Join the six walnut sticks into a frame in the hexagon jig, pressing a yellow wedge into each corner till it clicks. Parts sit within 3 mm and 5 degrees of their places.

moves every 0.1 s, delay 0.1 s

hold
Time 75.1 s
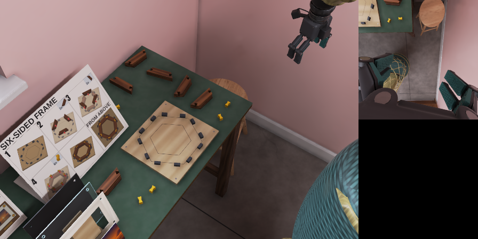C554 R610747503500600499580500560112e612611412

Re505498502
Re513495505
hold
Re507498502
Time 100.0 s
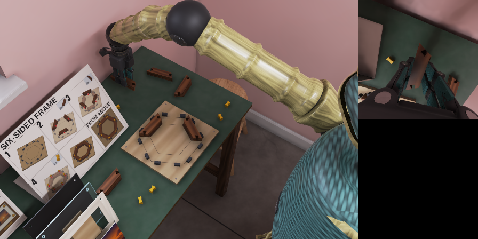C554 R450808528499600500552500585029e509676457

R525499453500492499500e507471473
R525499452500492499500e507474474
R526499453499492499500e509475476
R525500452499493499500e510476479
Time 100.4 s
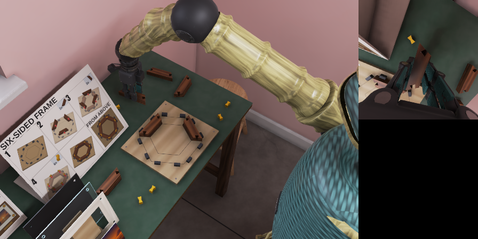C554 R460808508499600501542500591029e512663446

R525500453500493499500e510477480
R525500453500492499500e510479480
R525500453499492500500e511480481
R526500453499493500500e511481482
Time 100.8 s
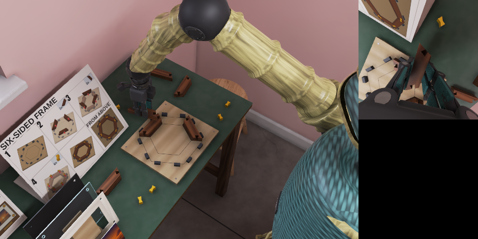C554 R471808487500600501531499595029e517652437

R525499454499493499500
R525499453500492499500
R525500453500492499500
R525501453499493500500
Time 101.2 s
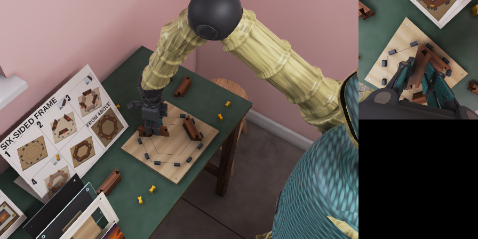C554 R482808467500600501521499598029e521644428

R524502455499493500500
R521505462499494500500
R516508470499495499500
R510510482499497499500
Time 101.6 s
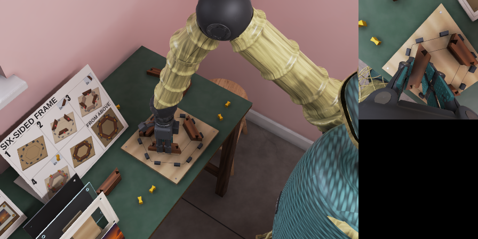C554 R492809450499600500511500599029e525639423

R504509492
R501506498
hold
hold
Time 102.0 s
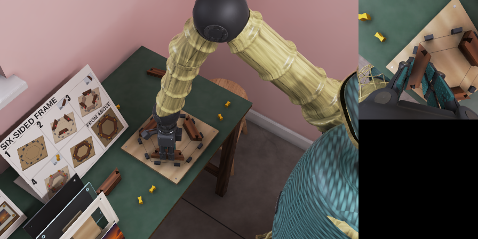C554 R493813446500600500509500600029e524641423

hold
hold
R499506502
R499512503
R499514502
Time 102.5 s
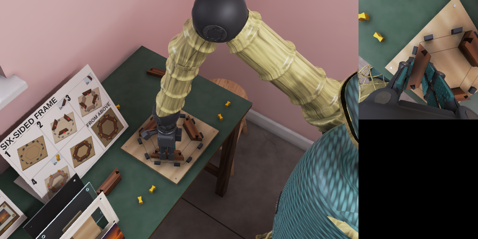C554 R493814447500600500509500600029e523641424

R499512500
R500508499
R500505499
R500503500
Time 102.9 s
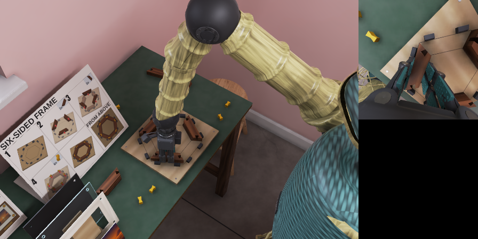C554 R493819447500600500509500600029e520645427

hold
R500500500
hold
hold
R500500500500499500512
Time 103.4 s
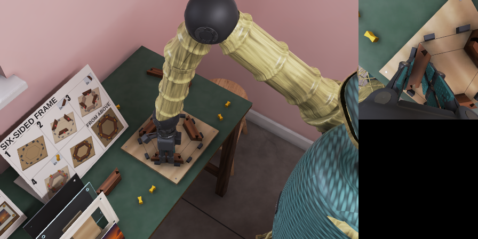C554 R493820447500600500509500600029e520646428

hold
hold
hold
hold
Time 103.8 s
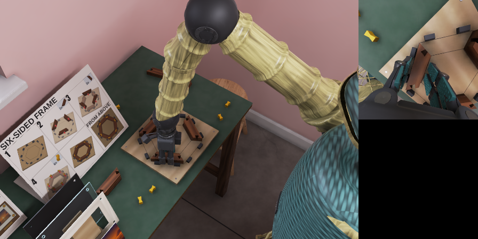C554 R493820447500600500508500600042e520646428

hold
R500490499500500500511
R499479498500499500500e511485483
R489473494501494500500e513484476
R477474488500487500500e510488474
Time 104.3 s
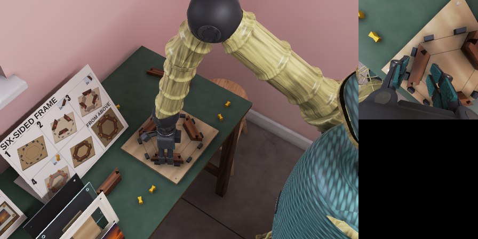C554 R493816447500600500508500600053e522643425

R465483484500479500500e502497477
R457493480500474500500
R454499477500472500500
R453499477500472500500
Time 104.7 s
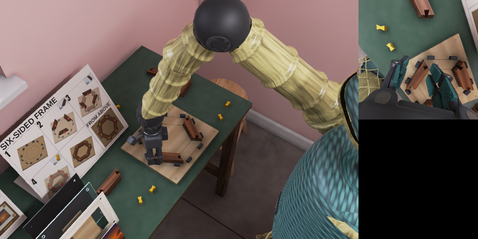C554 R479808440500600500479500598053e523641415

R453499478500472500500
R454500478500472500500
R455502478500472501500e487515509
R457505480500474501500e486517513
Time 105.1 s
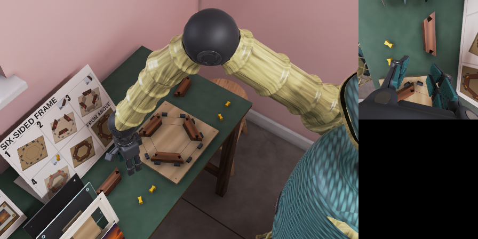C554 R459808431501600500441500581053e518647412

R465509484499479501500e486519509
R475513487499485501500e487519504
R486513492500492501500e490514503
R495510498
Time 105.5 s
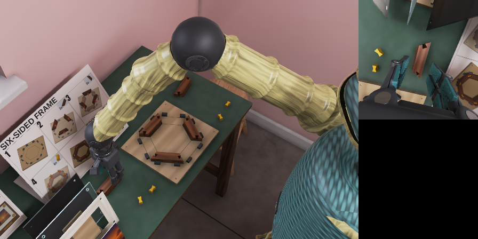C554 R443812424501600500418501558053e512655415

R500506500
hold
hold
hold
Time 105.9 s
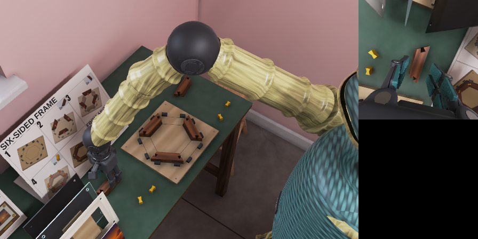C554 R442815423500600500417500556053e510658416

hold
hold
R501499500500499500500
R500504500
R500513500
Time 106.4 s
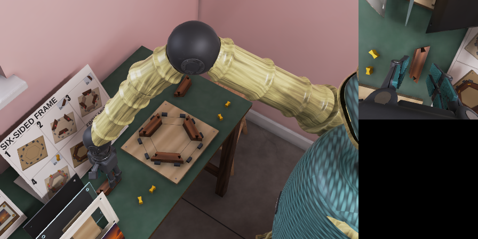C554 R442814423500600500417500555053e510658416

R500518500
R500518500
R500513500
R500507500
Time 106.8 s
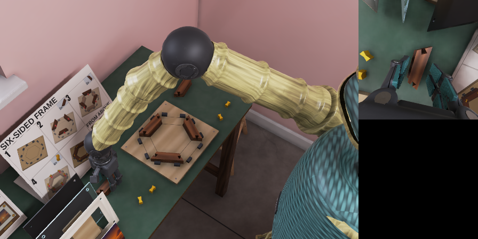C554 R442822423500600500417500555053e507662416

hold
hold
R501500499500500500463
hold
hold
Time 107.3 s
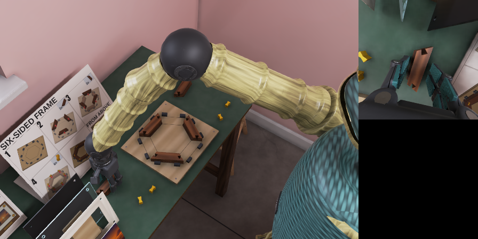C554 R442823423500600500417500555053e507664417

hold
hold
hold
hold
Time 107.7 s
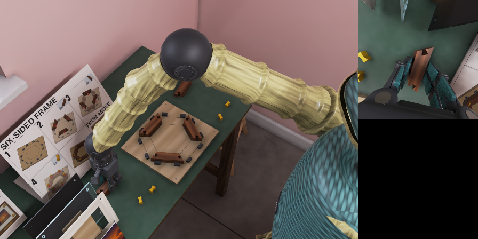C554 R442823423500600500417500555029e507664417

hold
hold
hold
R500489500
R501477502500499500500
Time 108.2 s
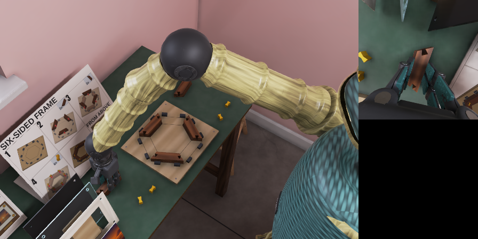C554 R442823423500600500417500555029e507664417

R508468509500493500500
R516467517500486500500
R525476528500477500500
R532488536500471499500e520481543
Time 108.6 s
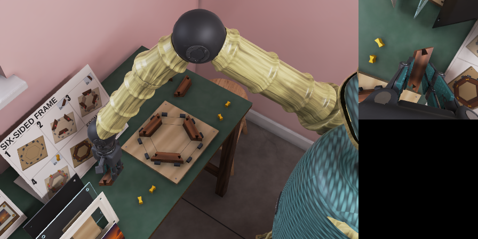C554 R447810428499600500409499542029e513654421

R536496540500468499500e519487547
R536499541500468499500
R536500540500468500500
R535502539501469500500
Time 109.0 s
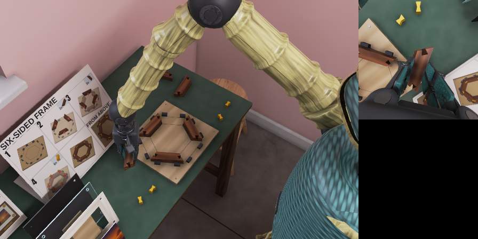C554 R462808445500600500400500496029e522647441

R530505534501473500500
R524507526500479499500
R515509515500487499500
R506509507
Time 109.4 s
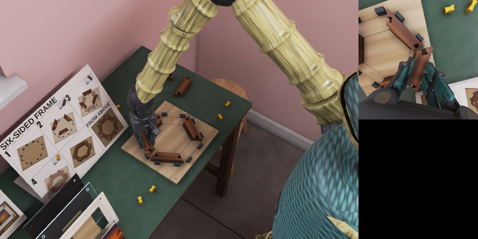C554 R474810458500600499408500460029e530646459

R501506501501499500500
hold
hold
hold
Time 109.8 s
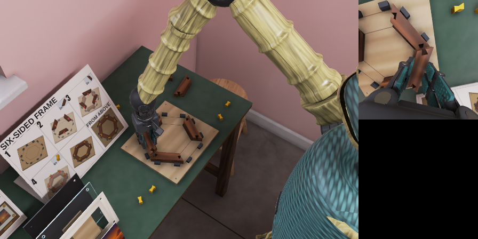C554 R475813459500600500409500458029e530648461

hold
hold
R499501500
R499504501
R499508501
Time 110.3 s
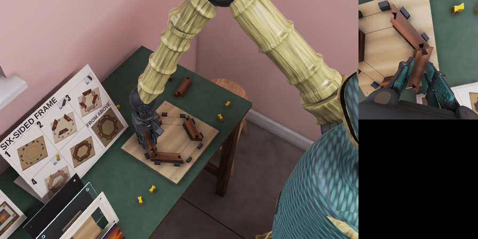C554 R475813459500600500409500458029e530648461

R500510500
R501510499
R502509500
R502508501
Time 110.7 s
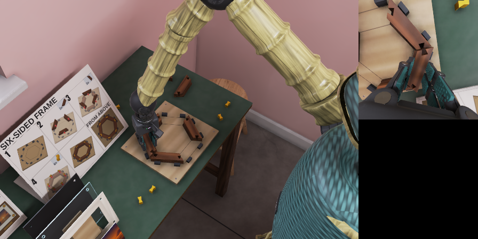C554 R474817460500600500409500458029e527651461

R501506501
R500503500
R500501499
hold
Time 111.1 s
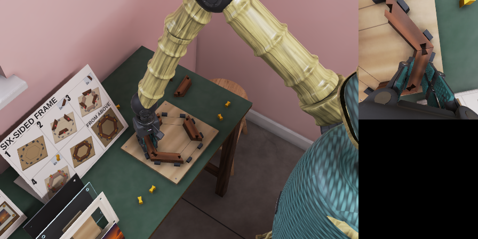C554 R475819460500600500409500458029e526653461

hold
R500500500
hold
R500500500500500500512
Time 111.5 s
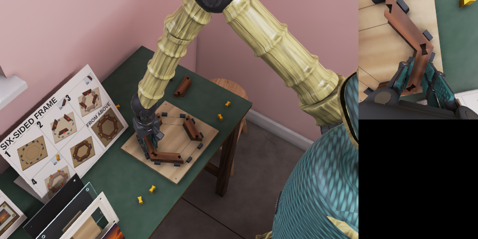C554 R475820460500600500409500458029e526653461

hold
hold
hold
hold
hold
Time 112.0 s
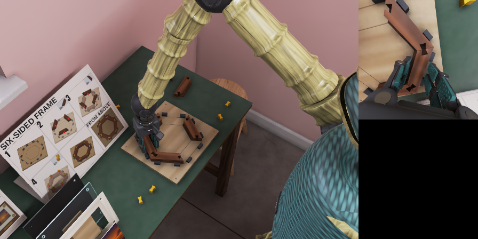C554 R475820460500600500409500458042e526653462

R500489500500500500511
R501479502
R506473512500504500500e519481504
R512475524500509500500
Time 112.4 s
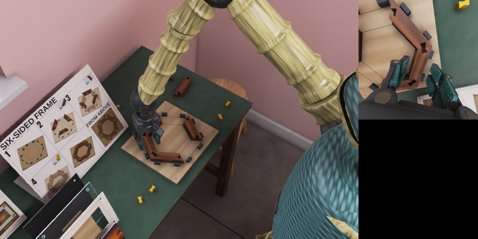C554 R475814461500600500409500458053e529650462

R516484537500513500500
R519494545500516500500
R521499549500517500500
R521499549500517500500
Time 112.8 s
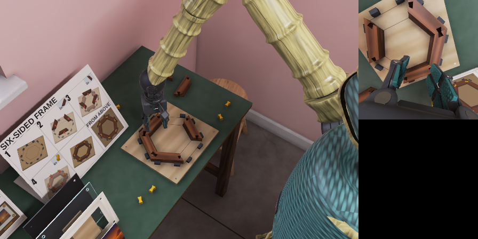C554 R483808477500600500402500478053e538644469

R522499548500517500500
R522500548500517499500
R521500548501516499500e514502518
R520500548501516500500e513502516
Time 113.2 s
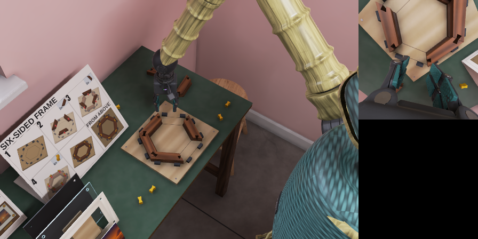C554 R492808498500600499400500503053e547645480

R521500547501517500500
R521500548500517500500
R521501547500517500500
R520504545501516500500
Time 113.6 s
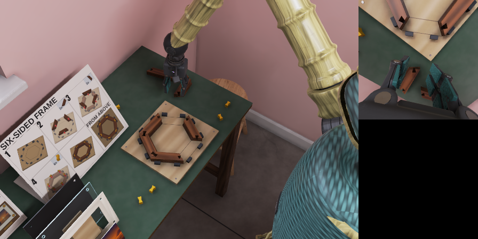C554 R501808519499600499404500528053e554646489

R516508537501513499500
R511512526501509499500
R506513514501505500500
R503510505
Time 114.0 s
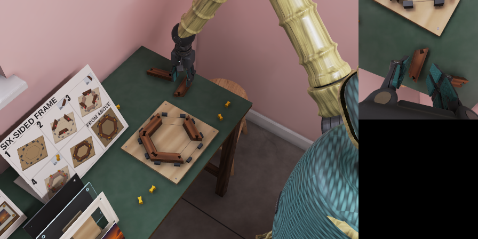C554 R507812533500600500410500545053e558651497

R501505500
R500501499500500500500
hold
hold
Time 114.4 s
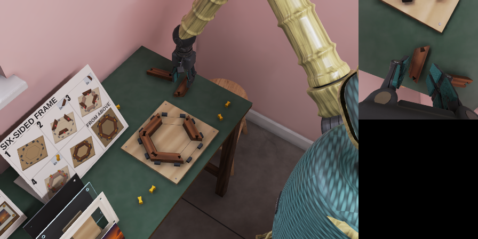C554 R508815534500600500411500545053e557653498

hold
R500508498
R500515497
R500518498
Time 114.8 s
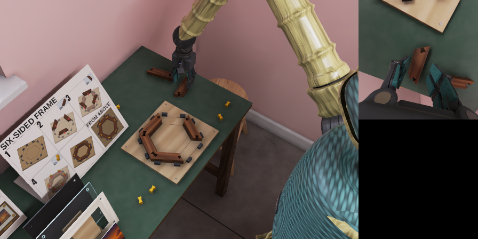C554 R508817534500600500411500545053e557654499

R500515500
R500510499
R500504499
hold
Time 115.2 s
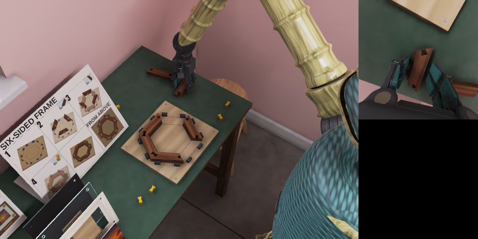C554 R508823534500600500411500545053e554658501

hold
R500499500500500500463
hold
hold
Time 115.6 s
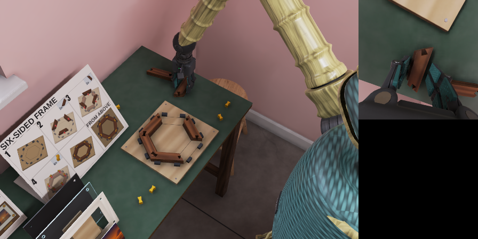C554 R508823534500600500411500545043e554659501

hold
hold
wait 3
R500490499
R500479498500501500500
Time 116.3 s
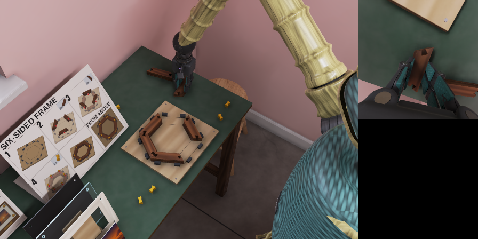C554 R508822534500600500411500545029e554659501

R498469491500507500500e502476480
R496467481500514500500e496473471
R491475467500525499500
R489486456500534499500
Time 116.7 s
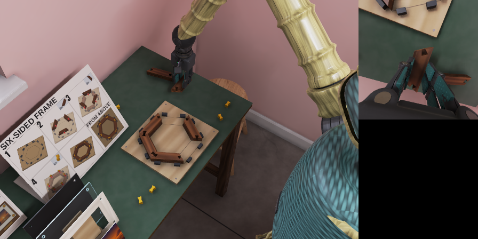C554 R507810528499600500419499558029e555649493

R488495452500538500500
R488498451499540500500
R488500452499539500500
R488502454499537500500
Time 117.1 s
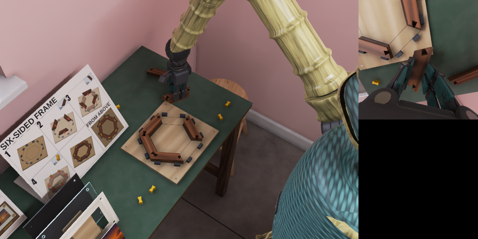C554 R501808508500600500464500593029e543643473

R490505460499532500500
R493508469500525500500
R496509482500514500500
R498508493499506500500
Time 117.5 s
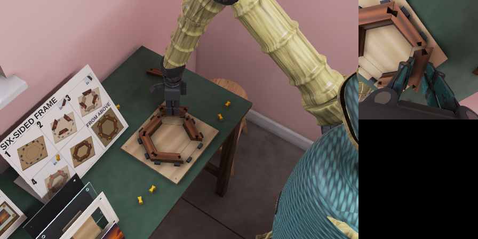C554 R498811492500600501506499600029e532643456

R500505499
R500502500
hold
hold
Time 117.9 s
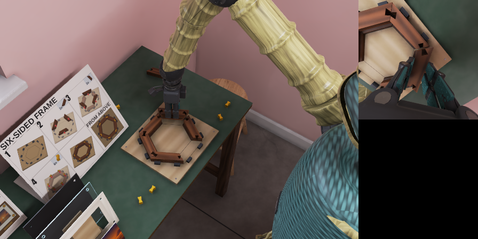C554 R497813492500600499509500600029e530645456

hold
hold
hold
R500499500
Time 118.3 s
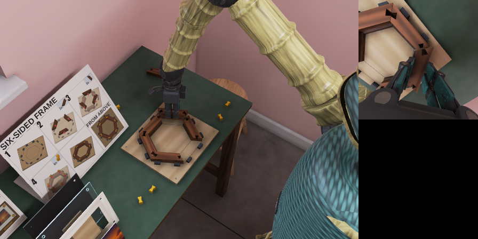C554 R497812492500600500509500600029e530645456

R500500500
R501503501
R501507501
R501510500
R500510499
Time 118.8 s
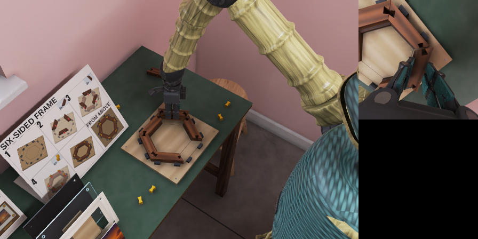C554 R497815492500600500509500600029e530646457

R500510498
R500509498
R500507499
R500506500
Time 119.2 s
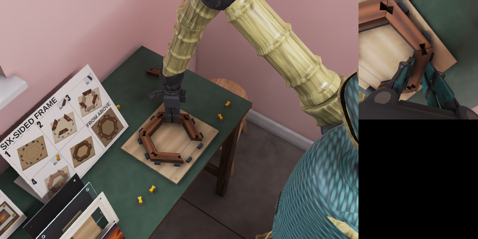C554 R497818491501600499509501600029e528649459

hold
hold
hold
R500501501501499500512
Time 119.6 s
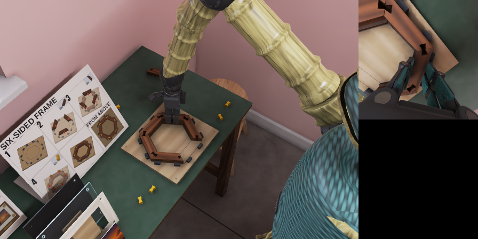C554 R497820491500600499509501600029e527650460

hold
hold
hold
hold
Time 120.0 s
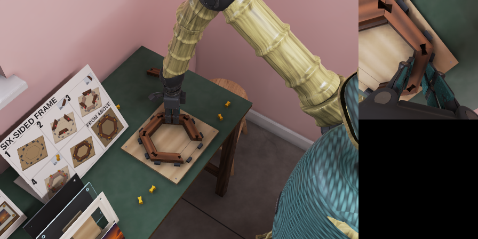C554 R497820491500600500509500600030e527650459

hold
R500499499
hold
hold
